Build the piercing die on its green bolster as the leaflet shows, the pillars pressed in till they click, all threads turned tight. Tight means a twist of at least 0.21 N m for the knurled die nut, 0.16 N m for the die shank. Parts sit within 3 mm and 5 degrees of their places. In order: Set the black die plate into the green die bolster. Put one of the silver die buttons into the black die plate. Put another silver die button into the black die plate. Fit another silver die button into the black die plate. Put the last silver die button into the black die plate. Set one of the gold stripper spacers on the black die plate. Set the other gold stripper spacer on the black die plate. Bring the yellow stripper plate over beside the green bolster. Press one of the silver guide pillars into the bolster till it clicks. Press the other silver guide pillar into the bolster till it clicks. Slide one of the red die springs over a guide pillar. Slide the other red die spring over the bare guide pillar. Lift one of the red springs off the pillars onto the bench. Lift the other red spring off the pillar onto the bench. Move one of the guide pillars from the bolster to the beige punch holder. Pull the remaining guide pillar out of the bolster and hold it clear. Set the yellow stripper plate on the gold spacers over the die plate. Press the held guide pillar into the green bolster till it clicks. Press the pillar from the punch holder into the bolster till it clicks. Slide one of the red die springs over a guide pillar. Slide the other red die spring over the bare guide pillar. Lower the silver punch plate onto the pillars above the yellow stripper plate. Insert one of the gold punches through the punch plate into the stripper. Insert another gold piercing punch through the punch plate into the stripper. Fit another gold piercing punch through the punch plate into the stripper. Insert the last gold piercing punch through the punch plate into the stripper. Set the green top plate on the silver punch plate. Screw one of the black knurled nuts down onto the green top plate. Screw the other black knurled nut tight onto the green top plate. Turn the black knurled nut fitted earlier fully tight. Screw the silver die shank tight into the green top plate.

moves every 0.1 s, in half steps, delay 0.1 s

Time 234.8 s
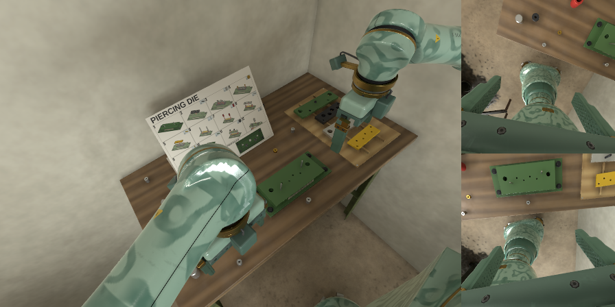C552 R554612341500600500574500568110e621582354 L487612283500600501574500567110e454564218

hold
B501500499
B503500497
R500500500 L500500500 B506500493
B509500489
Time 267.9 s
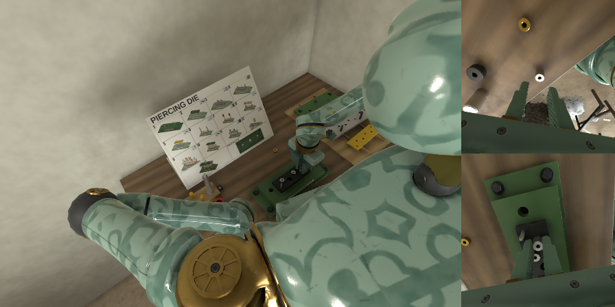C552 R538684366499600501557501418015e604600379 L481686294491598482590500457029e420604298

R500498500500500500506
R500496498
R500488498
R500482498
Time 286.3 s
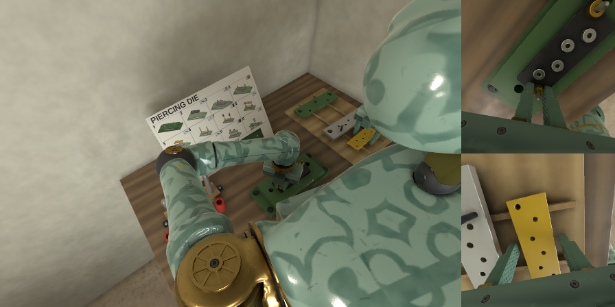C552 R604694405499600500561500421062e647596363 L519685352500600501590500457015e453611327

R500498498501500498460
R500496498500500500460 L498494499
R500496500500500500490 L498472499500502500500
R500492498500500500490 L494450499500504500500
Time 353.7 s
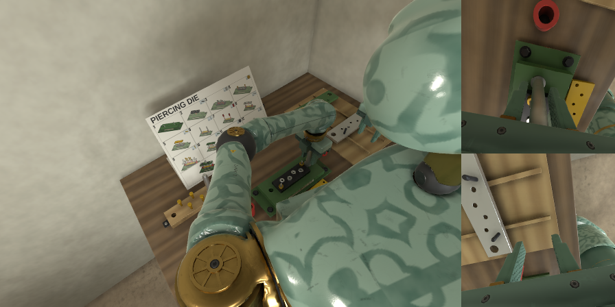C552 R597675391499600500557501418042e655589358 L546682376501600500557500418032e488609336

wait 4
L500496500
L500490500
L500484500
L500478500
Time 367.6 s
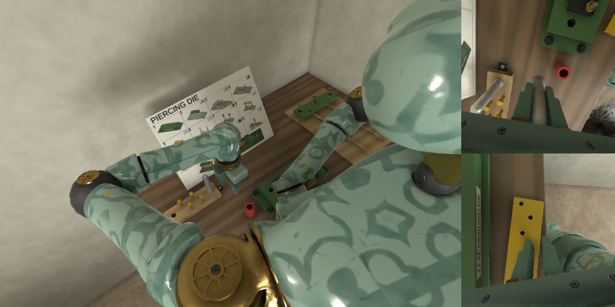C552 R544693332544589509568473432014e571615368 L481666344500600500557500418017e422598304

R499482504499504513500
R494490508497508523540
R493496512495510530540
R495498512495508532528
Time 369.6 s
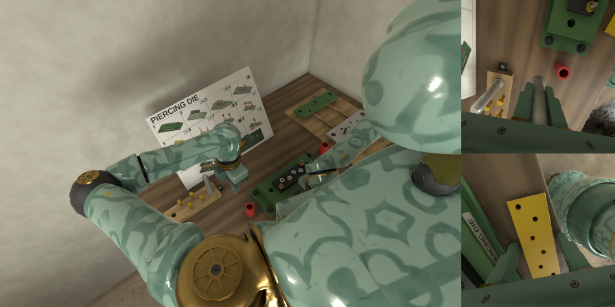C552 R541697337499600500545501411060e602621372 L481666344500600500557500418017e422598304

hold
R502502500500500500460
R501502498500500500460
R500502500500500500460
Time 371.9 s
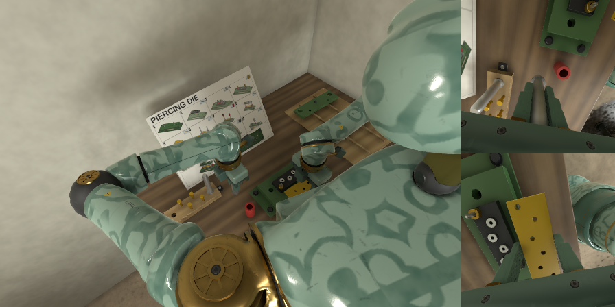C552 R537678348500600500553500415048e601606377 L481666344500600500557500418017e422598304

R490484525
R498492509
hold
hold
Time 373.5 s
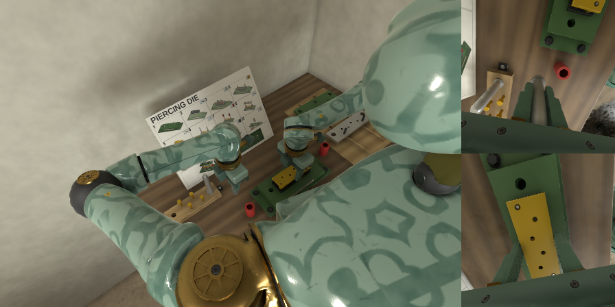C552 R529681362499600500557500418048e597606377 L481666344500600500557500418017e422598304

R500508500
R500508500
R500504498
hold
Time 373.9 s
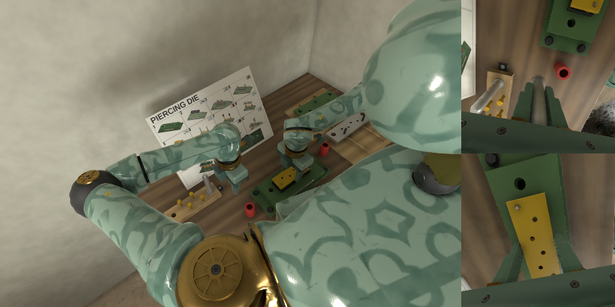C552 R529683362499600500557500418048e597607377 L481666344500600500557500418017e422598304

R501500498
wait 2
R502502500500500500510
hold
R500502500
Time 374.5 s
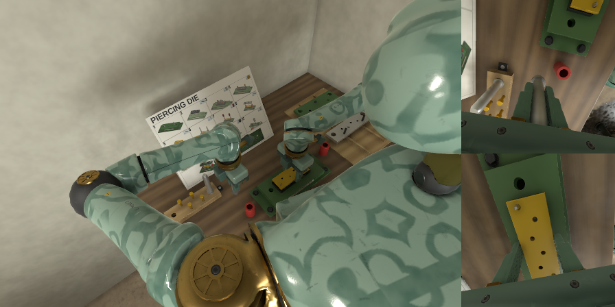C552 R529683362499600500557501418054e597607377 L481666344500600500557500418017e422598304

hold
hold
hold
R504486501
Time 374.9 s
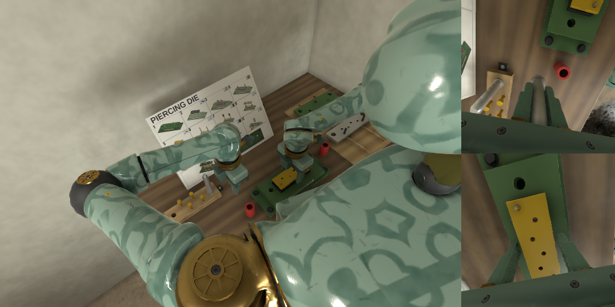C552 R529684362499600500557500418058e597607377 L481666344500600500557500418017e422598304

R512466507
R530454522 L509490504
R554454543 L528474512
R571462555 L551462523
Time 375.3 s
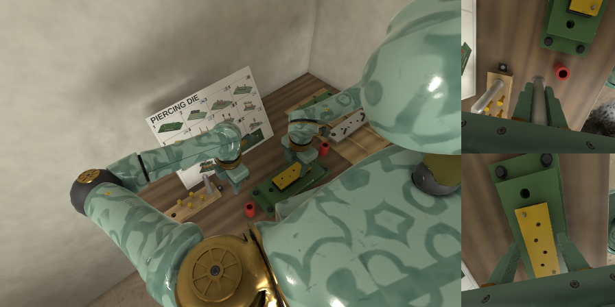C552 R533677365499600500557501418058e601603378 L482664345501600500557500418017e422597305

R579470561 L570458535
R579478563500500498488 L580460540
R579482563 L586462541
R579486561 L588468540
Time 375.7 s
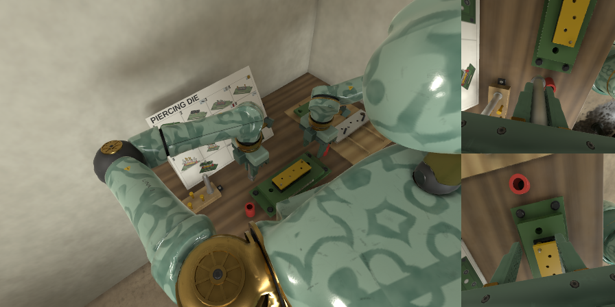C552 R548671377499600500557501418052e618596377 L495657351500600500557500418017e432592318

R579488563502500500500 L588474540
R579492563 L588478542
R579494563 L589484544
R580496565 L589494544
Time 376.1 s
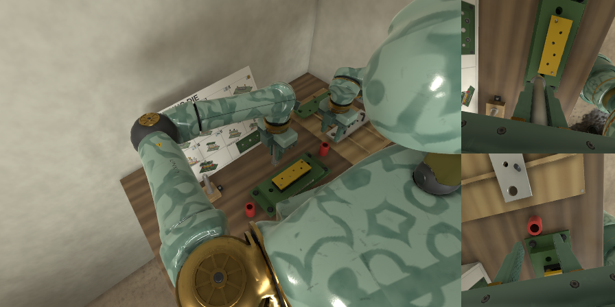C552 R567669392499600500557501418046e632592373 L517651361500600500557500418017e449588330

R581500563 L591504544e592516533
R571508557 L588518542
R554514543 L582534540
R533514525 L568556533
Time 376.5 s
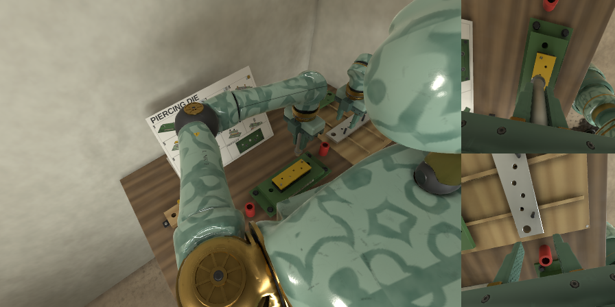C552 R583670405499600500557501418046e641590369 L536654371500600499557499418017e469590338

R514506509 L551574525
L533578517
L514568509
L502546501
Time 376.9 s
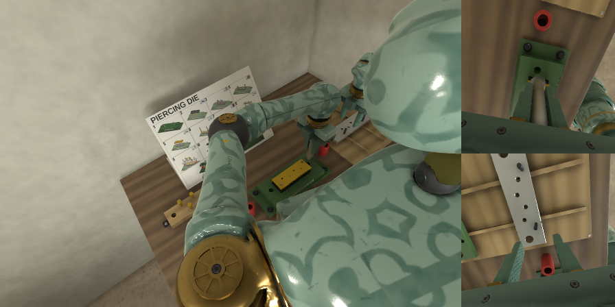C552 R586671407499600501557501418046e642591368 L547669376500600500557499418017e485600338

L498520499
L498504499
hold
hold
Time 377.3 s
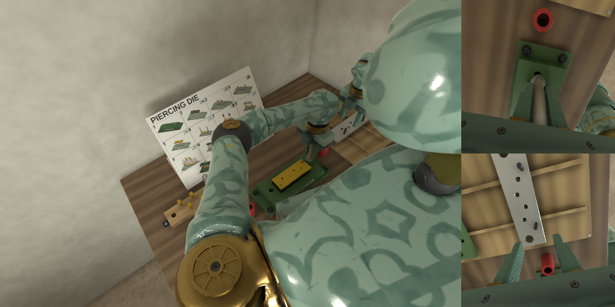C552 R586671407500600501557501418046e642591368 L547673376501600500557500418017e486604337

R500500500
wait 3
L498510499
L498520499
L500518500
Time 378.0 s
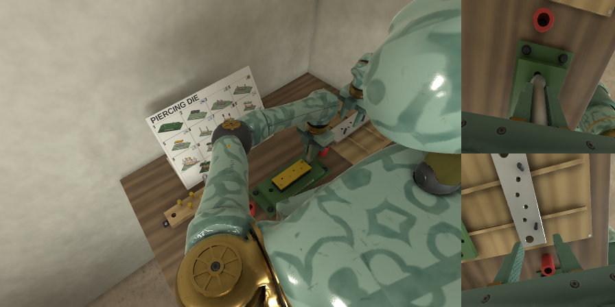C552 R586671407500600501557501418046e642591368 L546674376501600500557500418017e486605337

L500512500502500500500
L500510500
L500510498
hold
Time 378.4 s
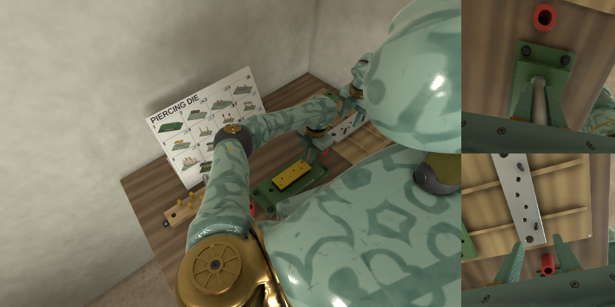C552 R586671407500600501557501418046e642591368 L546678376501600501557500418017e487607336

hold
hold
L500506498
L500516498
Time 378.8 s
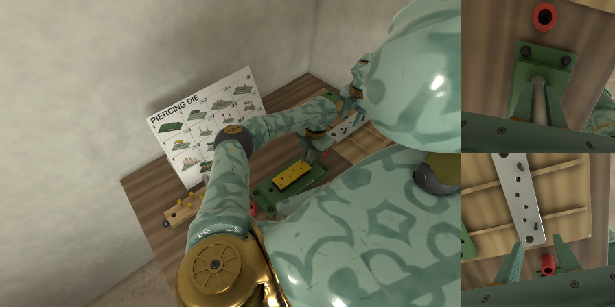C552 R586671407500600501557501418046e642591368 L546679376501600501557500418017e487608336

L500520498
L500518498
L500520498
L500526498
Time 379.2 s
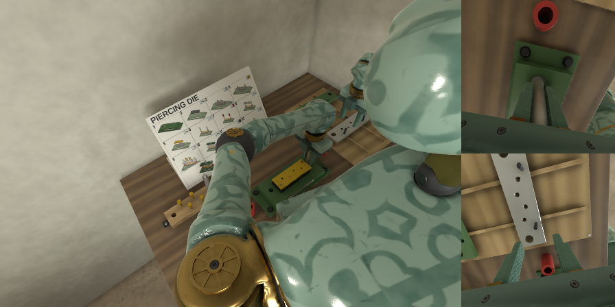C552 R586671407500600501557501418046e642591368 L546682376501600501557501418017e488610336

L500526498498500500500
hold
hold
hold
L500514498
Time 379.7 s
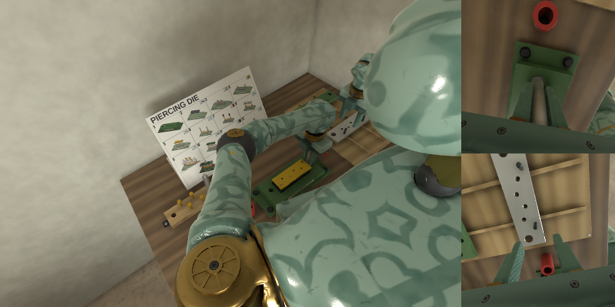C552 R586671407500600501557501418046e642591368 L546682376501600501557500418017e488610336

L500504498500500500500
L500498498
L500496498
hold
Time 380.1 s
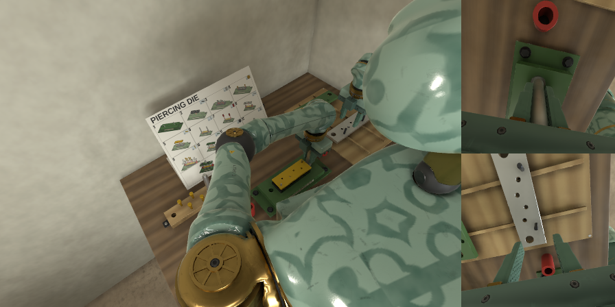C552 R586671407500600501557501418046e642591368 L546682376501600501557500418017e488610336

hold
hold
R497486505500508500500 L500496498500500500511
R494472516500520500500 L500494498
R485476532500528500500
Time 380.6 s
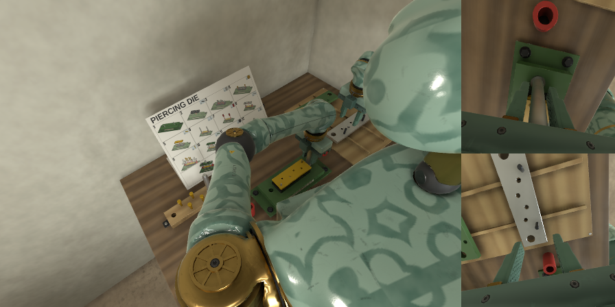C552 R585669408499600501554501416046e642591368 L546681376501600501557500418028e488610336

R480488546500532500500 L500494498
R483506539500530500500 L500474500
R491520521500524500500 L498446500
R498516507 L500416498
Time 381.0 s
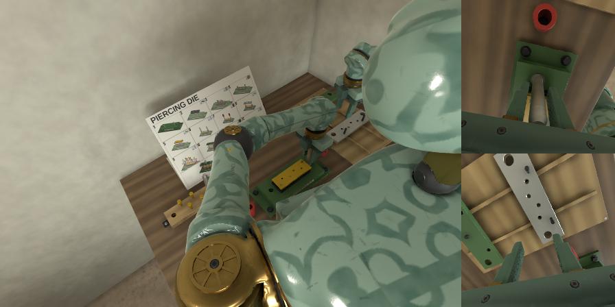C552 R582668416500600500534500406046e636591371 L546677376501600501557500418028e487608336

L495400497
L480396495
L460406489
L432428483
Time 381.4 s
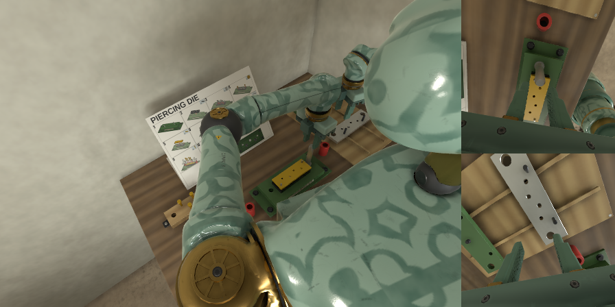C552 R582670417499600500531500405046e635592372 L543657375501600502557501418028e481596339

L410450478498500500504
L397470475
L395484474
L393498472
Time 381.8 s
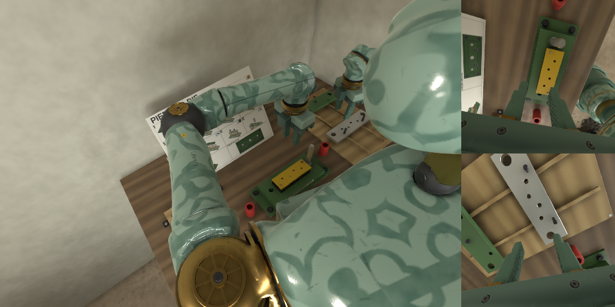C552 R582670417499600500531500405046e635592372 L527647371501600501556500417032e463588336

L393504472
L391510473
L391516473
L393520472499500502500
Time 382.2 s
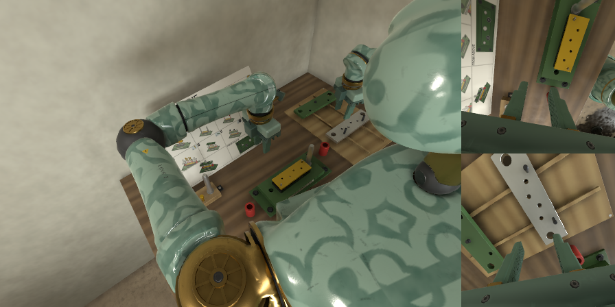C552 R582670417499600500531501405046e635592372 L502648366501600501556500417032e443588327

L394522472
L395522474
L395524474
L397528473
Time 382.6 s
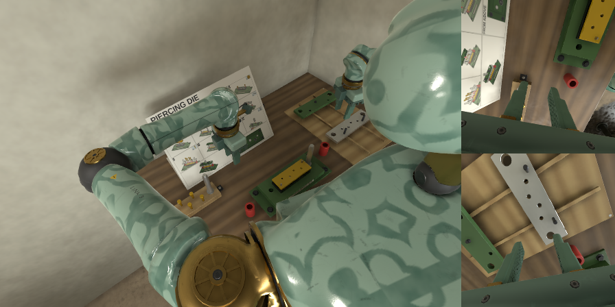C552 R582670417499600500531501405046e635592372 L479652360501600501556501417032e427591313

L401528474
L417524479
L439518484
R500500500 L467510491
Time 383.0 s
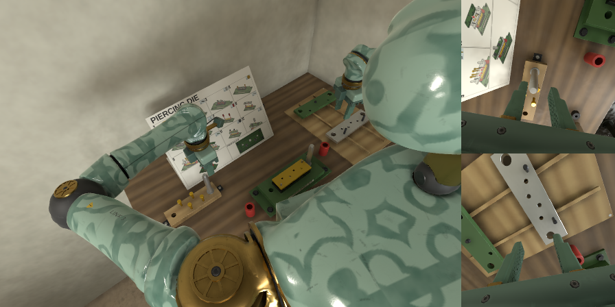C552 R582670417500600500531501405046e635592372 L460658356501600501556501417032e418594298

hold
hold
hold
hold
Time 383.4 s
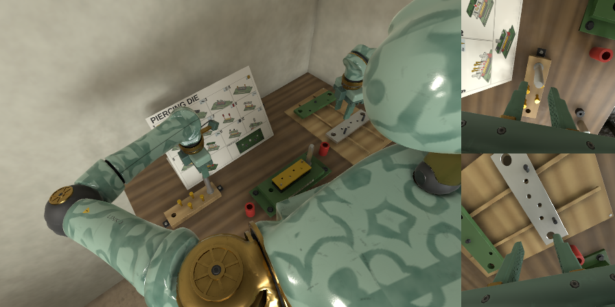C552 R582670417500600500531500405046e635592372 L457659355500600501557501417032e416595295

hold
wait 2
L501514498
L503532497
L501556498
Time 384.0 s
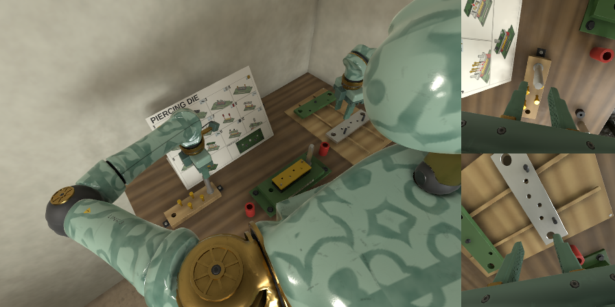C552 R582670417500600500531501405046e635592372 L457661355500600501557501417032e416595295

L502572500
L500578500500498500500
L500576498
L501556498
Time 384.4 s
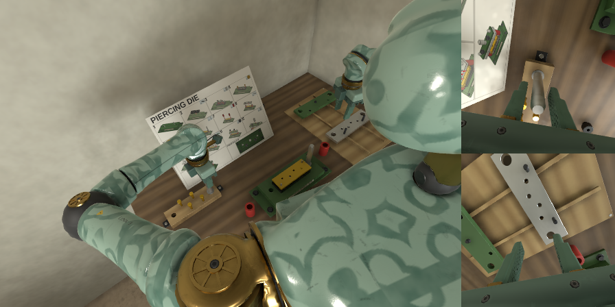C552 R582670417500600500531501405046e635592372 L457677355500600500557500418032e418603296

L502534500
L500514500
L500504500500500500468
L500498498
